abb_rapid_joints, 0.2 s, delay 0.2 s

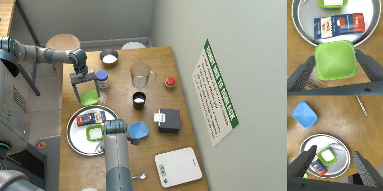R joints 102 39 -107 128 -85 66 124, 456 -112 245, -6 18 -98, -62 -77 -11, 92. L joints -5 39 -7 138 -119 100 141, 351 232 73, 5 -41 -91, -99 -14 1, 102. Torso joints 748. Base. Camera 470 -450 1237, 14 48 -87, 98 -19 6
T_ROB_R: MoveAbsJ [101.9,39.0,-107.2,127.6,-84.6,66.5,124.2], vmax, fine, tool0;
T_ROB_R: g_MoveTo 91.9;
T_ROB_L: MoveAbsJ [-5.0,38.6,-7.1,137.7,-119.3,99.6,140.6], vmax, fine, tool0;
T_ROB_L: g_MoveTo 101.5;
Set_torso [747.9];
Set_base [0.0,0.0,0.0];

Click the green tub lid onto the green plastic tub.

T_ROB_R: MoveAbsJ [102.0,39.1,-107.1,127.7,-84.5,66.5,124.2], vmax, fine, tool0;
T_ROB_L: MoveAbsJ [13.5,26.1,-29.5,135.6,-127.8,106.5,153.5], vmax, fine, tool0;
T_ROB_L: g_MoveTo 91.7;
